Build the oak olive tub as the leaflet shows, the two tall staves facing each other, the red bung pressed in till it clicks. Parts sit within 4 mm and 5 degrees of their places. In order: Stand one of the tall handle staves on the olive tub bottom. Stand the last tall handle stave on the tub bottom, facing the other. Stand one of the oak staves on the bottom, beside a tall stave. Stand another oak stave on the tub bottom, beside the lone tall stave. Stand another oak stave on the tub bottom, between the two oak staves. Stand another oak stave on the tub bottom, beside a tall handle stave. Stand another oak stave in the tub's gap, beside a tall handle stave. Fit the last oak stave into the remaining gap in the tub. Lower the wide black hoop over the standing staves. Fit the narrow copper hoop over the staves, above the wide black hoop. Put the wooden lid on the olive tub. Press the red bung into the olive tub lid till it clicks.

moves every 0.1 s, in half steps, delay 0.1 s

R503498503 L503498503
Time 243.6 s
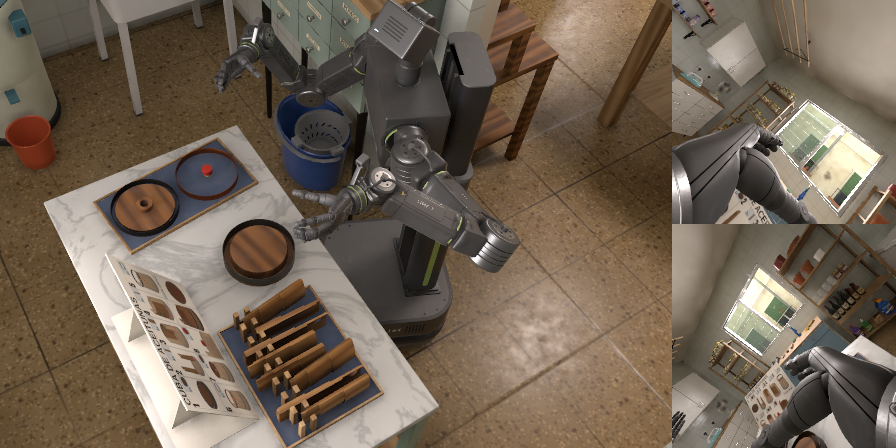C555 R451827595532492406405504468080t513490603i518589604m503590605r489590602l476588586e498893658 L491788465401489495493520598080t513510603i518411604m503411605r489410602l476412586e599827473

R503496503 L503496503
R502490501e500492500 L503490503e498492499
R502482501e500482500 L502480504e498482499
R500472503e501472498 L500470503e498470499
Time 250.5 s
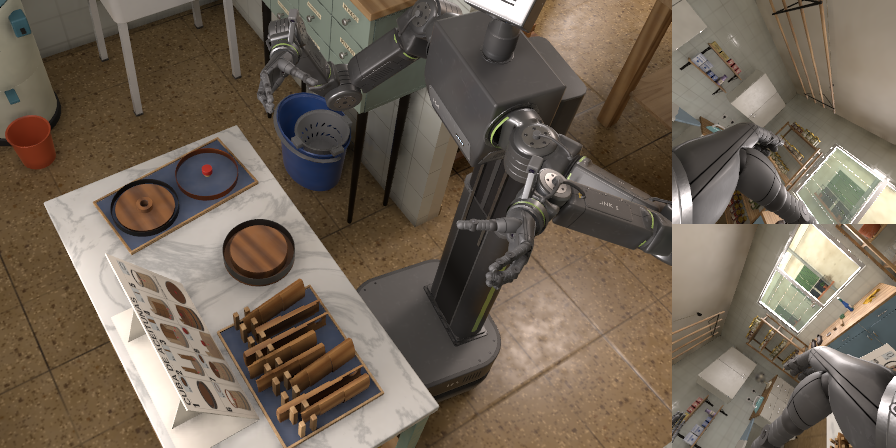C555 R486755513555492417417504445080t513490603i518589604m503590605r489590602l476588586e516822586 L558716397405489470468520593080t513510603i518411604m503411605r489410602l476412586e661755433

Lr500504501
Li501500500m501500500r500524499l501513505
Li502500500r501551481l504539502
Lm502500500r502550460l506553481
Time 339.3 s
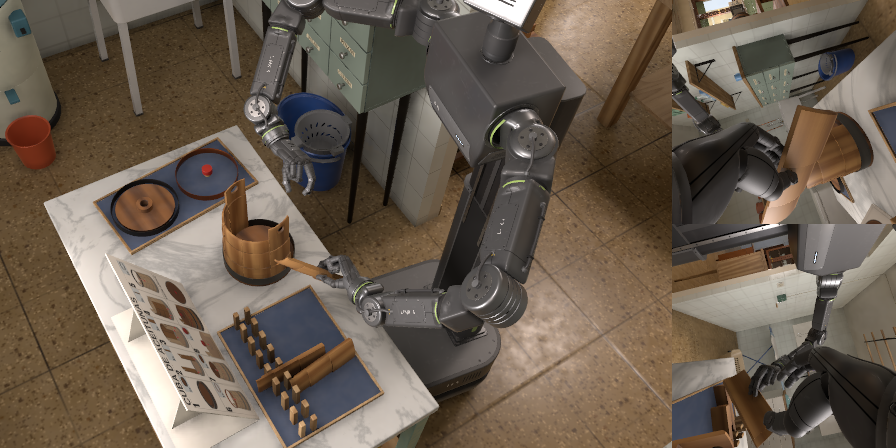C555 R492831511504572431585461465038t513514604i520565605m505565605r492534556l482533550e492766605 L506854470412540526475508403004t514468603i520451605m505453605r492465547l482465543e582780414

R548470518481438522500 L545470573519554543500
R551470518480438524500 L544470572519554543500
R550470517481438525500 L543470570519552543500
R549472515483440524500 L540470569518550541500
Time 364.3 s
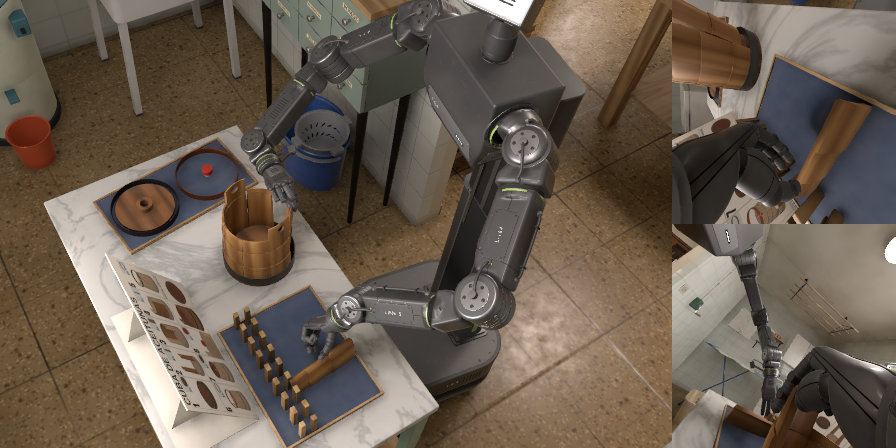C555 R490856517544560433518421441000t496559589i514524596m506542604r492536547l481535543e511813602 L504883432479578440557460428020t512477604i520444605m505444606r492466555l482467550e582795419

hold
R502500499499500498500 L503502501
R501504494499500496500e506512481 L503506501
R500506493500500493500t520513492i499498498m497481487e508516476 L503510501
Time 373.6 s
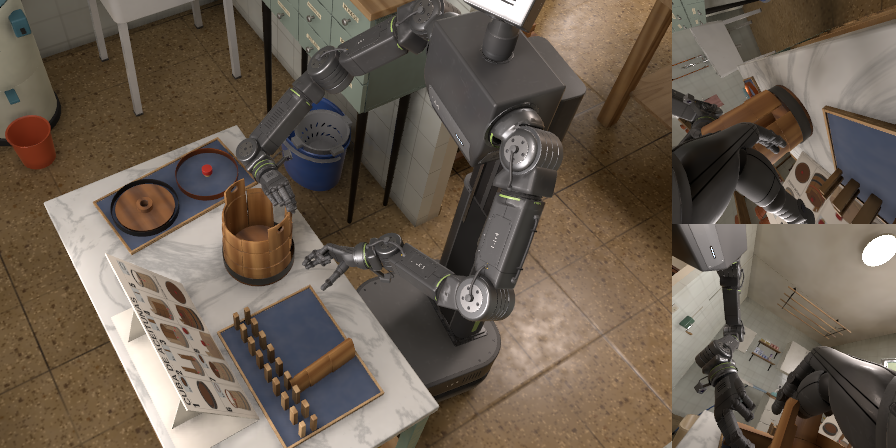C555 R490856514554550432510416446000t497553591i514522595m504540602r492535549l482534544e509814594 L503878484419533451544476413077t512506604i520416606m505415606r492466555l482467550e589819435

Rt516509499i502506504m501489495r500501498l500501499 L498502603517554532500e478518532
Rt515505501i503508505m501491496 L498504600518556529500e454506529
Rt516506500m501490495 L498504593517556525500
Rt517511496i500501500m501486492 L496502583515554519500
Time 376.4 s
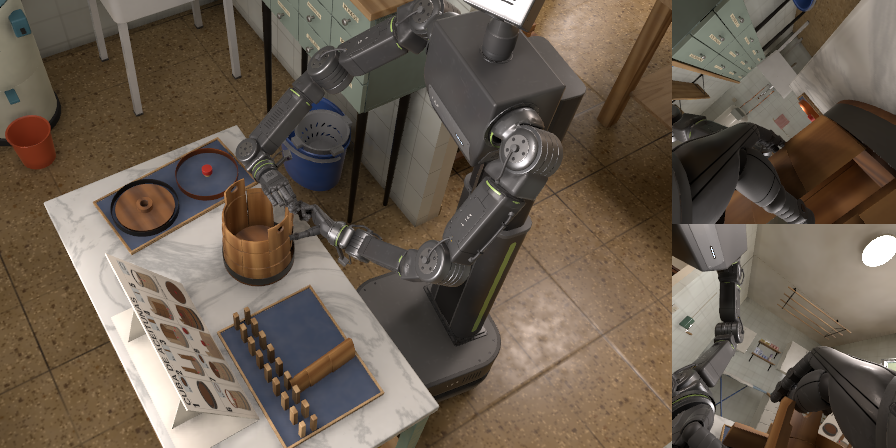C555 R490855514554550432510416447000t501551596i518535602m506543605r492535550l482534546e509814593 L486879520401505490510501401077t512506604i520416606m505415606r492466555l482467550e571827460

Rt511499502i500499499m498494496r500501498l500500498 L502498499
Rt513514492i497491494m497486491l500501499
Rt514519487i496488492m497482488
Rt514516490i496491494m497484490
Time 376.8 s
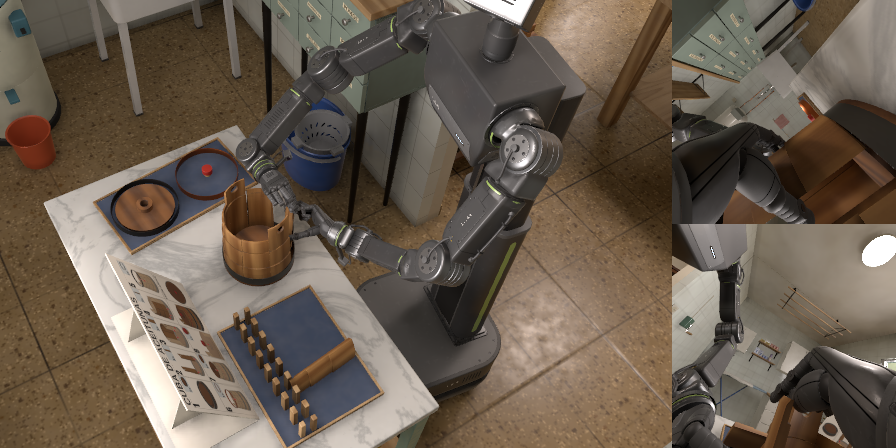C555 R490855514554550432510416447000t502551596i517533602m507543605r491536548l482534543e509814593 L485879520401505490510501401077t512506604i520416606m505415606r492466555l482467550e571827460

Rt517520486i499495497m498481488 L502498499
Rt516514492i501501501m498486492r500501498l500501499 L503498498
Rt515505500i502506504m499491496
Rt514502502i502508504m499493497r500500499
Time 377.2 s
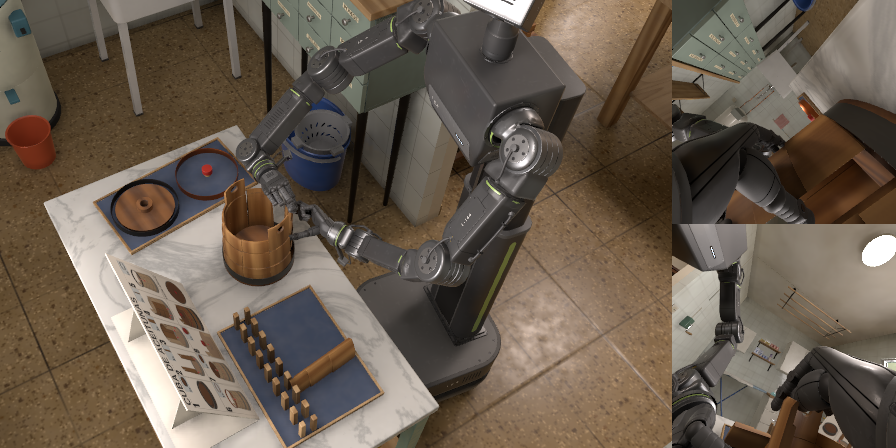C555 R490856514554550432510416446000t499553595i515526597m505540603r492536547l482535543e509814593 L485879520401506490510501401077t512506604i520416606m505415606r492466555l482467550e571827460

Rt514501502r500500501l500499501
Rt514500503i501504502m499493497r500499502
Rt514506499i500499500m498490495r500499502l501499502 Lt500498500i500502500m500501500
Rt514508497i499497499m498489494 L503498501t500495500i500504500m500504500
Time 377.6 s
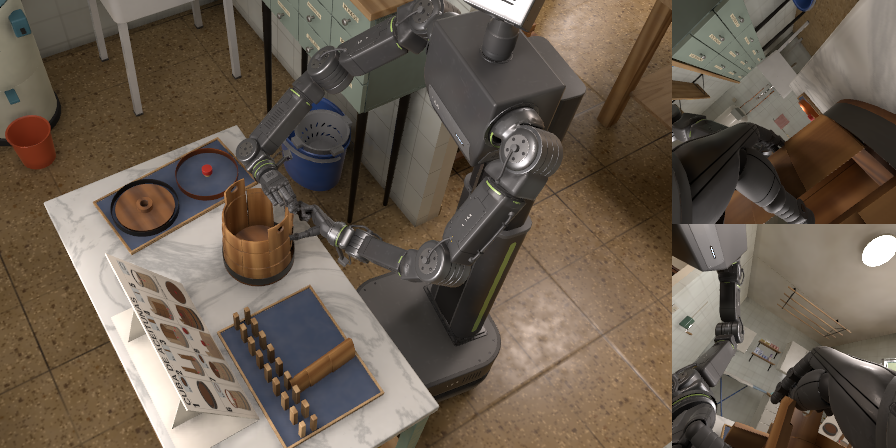C555 R490855514554550432510416447000t500551597i517533602m506542605r492536547l481535543e509814593 L486879520401505490510501401077t512506604i520416606m505415606r492466555l482467550e571827460

Rt514504499i500499499m498491495r500500501 L502496503i500504500
Rt513498503i501503501m498494497r500500502l500499501 Lt500495500i500504500m500504500
Rt514500502i501503501m499493496r500500501 L503498501t500495500i500504500m500504500
Rt515506499i500499500m499490494 Lt500495500i500504500m500504500
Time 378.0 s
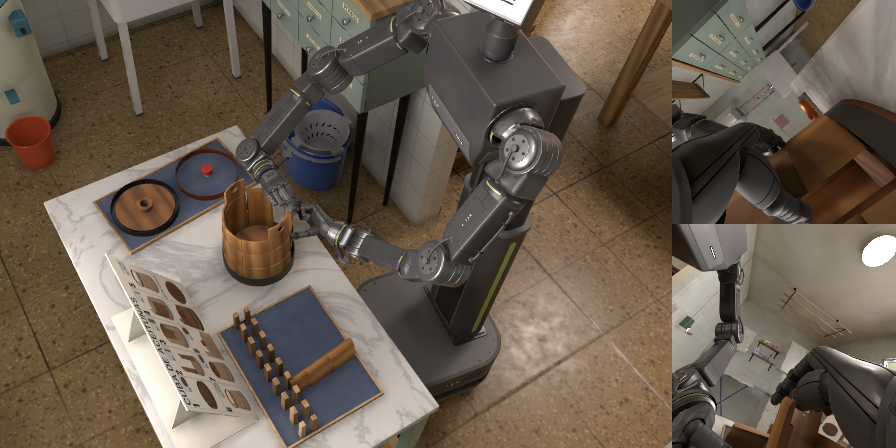C555 R490855514554550432510416447000t499551597i517532601m505542605r492535549l482534544e509814593 L486879520401505490510501401068t513500605i520420606m505419606r492466555l482467550e571827460

Rt515509497i499496498m499489493 Lt500495500i500499500m500504500
Rt514508498m498489494 Lt500501500m500504500
Rt514506499i500499500m498490495 Lt500501500m500501500
Rt516515492i499497498m498485491 Lt501491500i500505500m500503499l500500499
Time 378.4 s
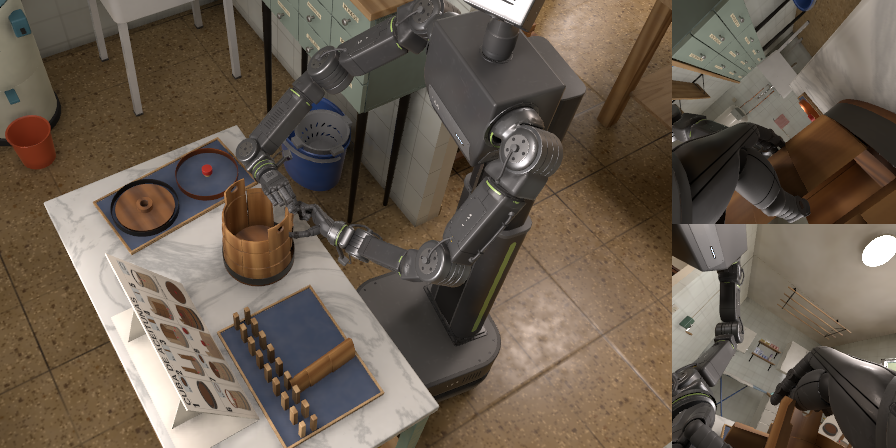C555 R490855514554550432510416447000t499551597i517531600m505542605r492535550l482534545e509814593 L486879520401506490510501401063t512497604i520420605m505422606r492466555l482467550e571827460

Rt514504499i501502501m498491495 Lt501481499i499510500m500508499r500500498l500500498
Rt511485507i503511504m498501500r500499502l501500501 Lt501473497i499514500m500512498
Rt512494505i502507504m498496498l501500502 Lt501476498m500512499r500500497l501500498
Rt512500502i500502501m498493496 Lt501475496i499514500m500514498l501500498
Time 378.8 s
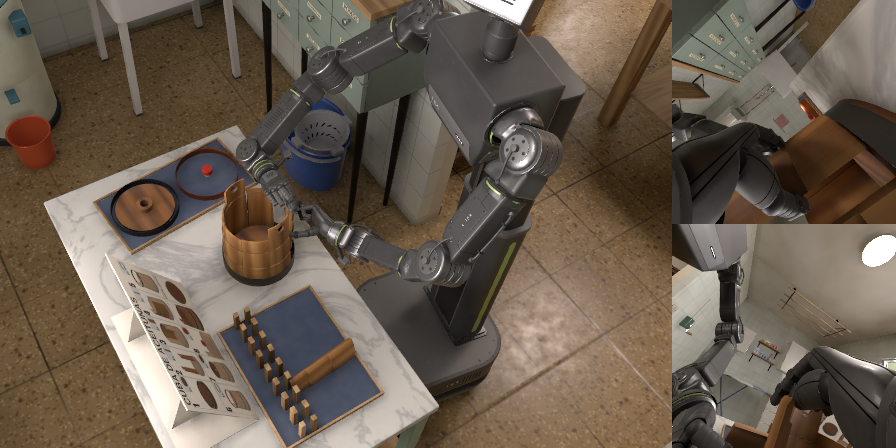C555 R490855514554549432510416447000t501552597i518533602m507542605r492535550l482534545e509814593 L486879520401506490510501401058t513494604i520422605m505424605r492466554l482467549e571827460

Rt514511495i497491495m497486491r500501499l500500499 Lr500500498
Rt512496504i500499499m498494497l500500499 Li499514500r500500498l500500498
R503498501501500502500t509492505i502505502m498497498r500500499
R503492501501498504500t508483507i504515504m499504500r500500501l500500501 Lt501475497r500500498l500500498
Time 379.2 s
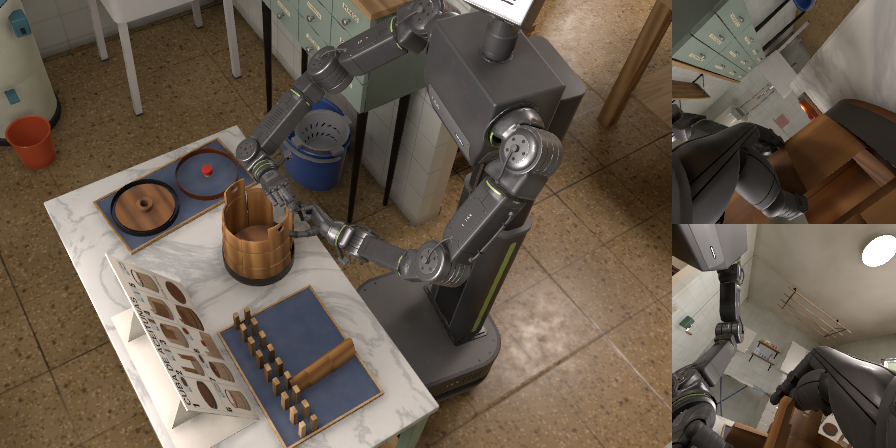C555 R490855514554550432510416447000t501552597i517532601m507542605r492535551l482534546e509814593 L485879520401506490510501401057t512494604i520423605m505424605r492466551l483467546e571827460

R504484499500494510500t509471508i504524504m501515500l500500503
R502472499499490516500t508465507i501522502m500520500r500500502e493492505 Lr500500498l500499498
R502460499499484523500t508468506i501519500m499519500e488484508
R501454502501480530500t507469504i499510499r500500502l500500501e478472510
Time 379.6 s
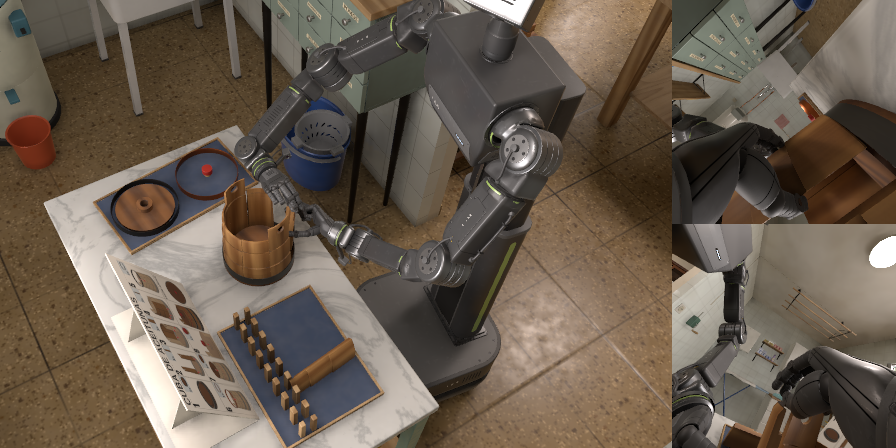C555 R490853514554552433516416447002t507540601i521554606m507555606r492535552l482534548e509813595 L486879521401505490510501401056t512492604i520423605m505424605r492466549l482466544e571827460

R501452504500474536500t507472502m499504500l500500501e465450509 Lt503479497i499516500m500515498r500499499l500499499
R500464510499470542500t507475501i499502500r500500502e451428502
R500476514498466547500t505480499e445416494 Lt507480497m499516498
R500484517499466549500t499501500e453418491
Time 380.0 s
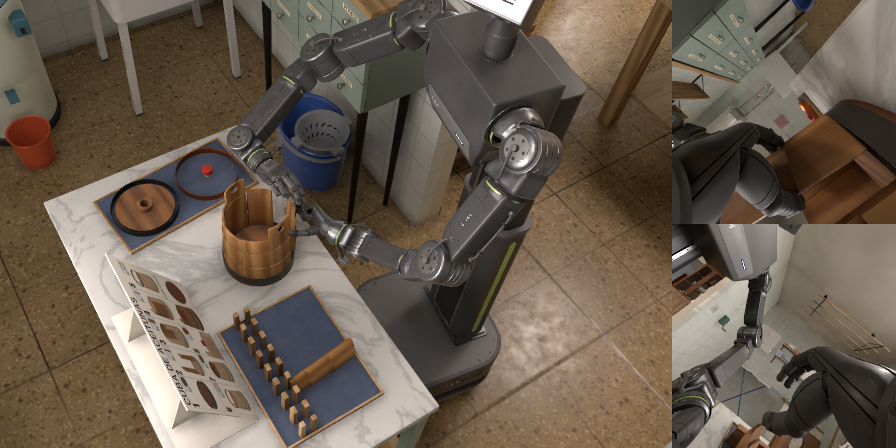C555 R490846515551563441540422452042t515509604i520564605m505564605r492535554l482534549e503805597 L486879520401506490511501401054t511491604i521424605m506425605r492466548l482465543e571827460

R501486519499466549500t497509501r500499501l501499501e464430493 Lt503477497i499512500m499512498r499499499
R501486519499466549500t497511501e473442496
R502488518498466547500
R503490515498466547500t499503500
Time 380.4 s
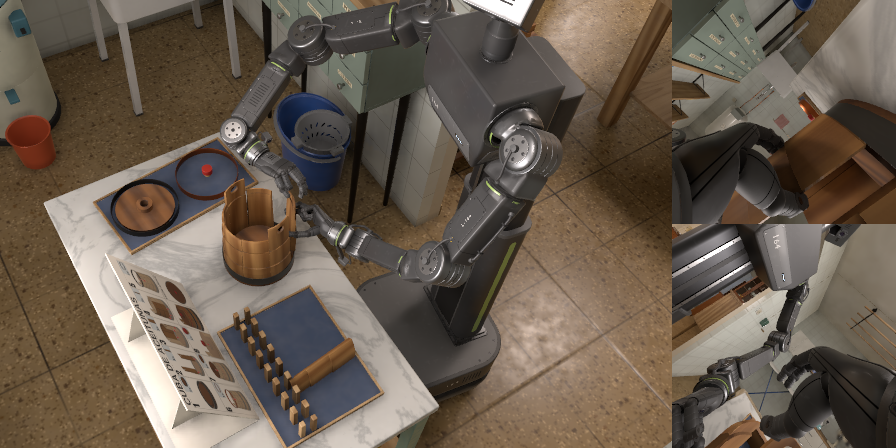C555 R489844518541576450570439464041t513511605i520565605m505565605r492534555l482533550e496792596 L486879520401505490510501401054t514492604i520424605m505426605r491465547l482465543e571827460

R503494515499466549500
R501500516499466549500
R502508518499466549500
R502514518499466549500e491472501
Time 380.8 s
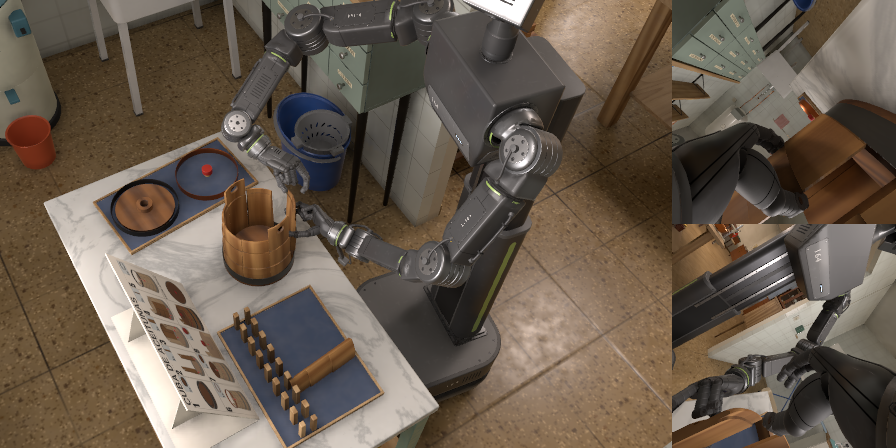C555 R488844522524587457593467484038t513513605i520565605m505565605r492534555l483533550e494785598 L486879520401505490510501401054t514492604i520424605m505426605r491465547l482465543e571827460

R502518518500468546500e493472505 Lt500477497r500499500
R501520516499470544500
R503518515500472539500
R504512509500478529500
